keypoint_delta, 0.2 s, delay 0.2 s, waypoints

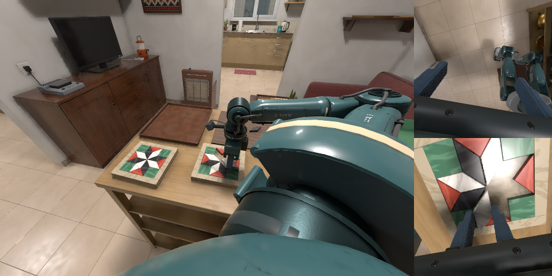R 84 417 363, -1 100 0, 23 1 97, 28. L -436 89 -244, 0 100 0, 64 0 77, 110. Base. Head -50 40. Camera 468, 0 64 77, 100 0 0

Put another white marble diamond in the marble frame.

R501507500499500509497500493 L500501500 B499500500 E501500
